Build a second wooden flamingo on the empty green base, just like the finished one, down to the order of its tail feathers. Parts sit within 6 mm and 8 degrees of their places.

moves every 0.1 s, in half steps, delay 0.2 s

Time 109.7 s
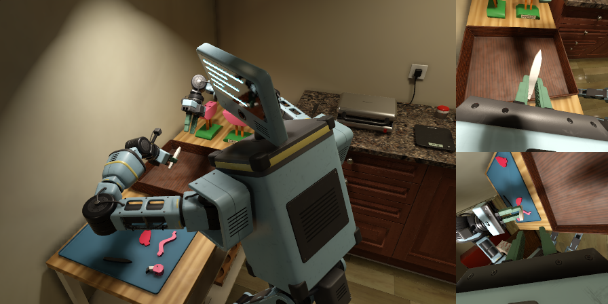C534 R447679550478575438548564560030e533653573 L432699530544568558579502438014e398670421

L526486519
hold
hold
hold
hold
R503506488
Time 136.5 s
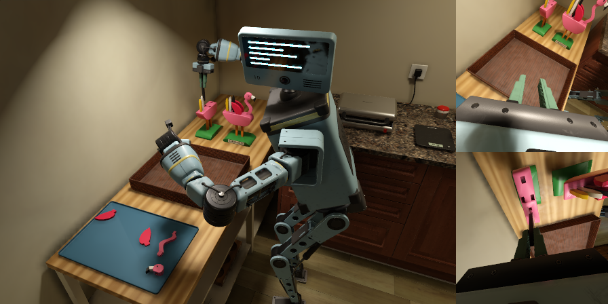C534 R454680671493598483590499456009e532641667 L439684524501565576600500499027e484665422

R499520498
R499504498
hold
hold
hold
R501508502
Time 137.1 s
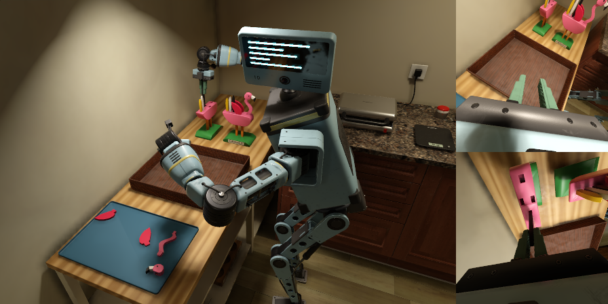C534 R454687670492598483590499457009e533645669 L439684524501565576600500499027e484665422

R502516504
R499522503
R498522501e501504502
R500516500e504496500
Re503498501
hold
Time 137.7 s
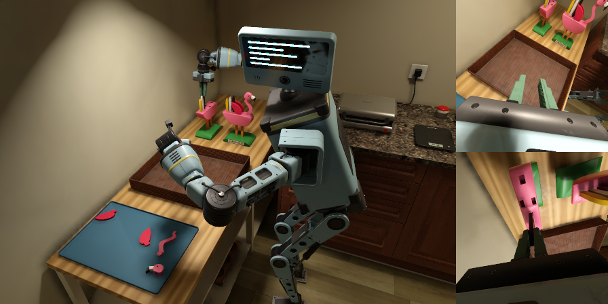C534 R454691670493598483590499456009e533646670 L439684524501565576600500499027e484665422

hold
R500500500
R500504500
R500510500
R500512500
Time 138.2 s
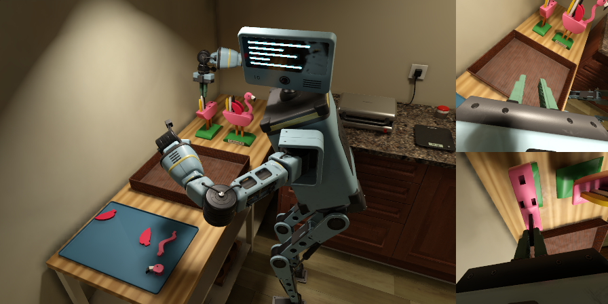C534 R454692670492598483590499457009e534646670 L439684524501565576600500499027e484665422

hold
R500502500
hold
hold
hold
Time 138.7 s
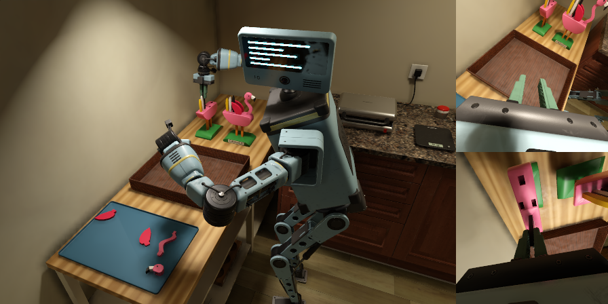C534 R454694670492598483590499457009e534647670 L439684524501565576600500499027e484665422

R500500500500500500513
hold
hold
hold
R500492500
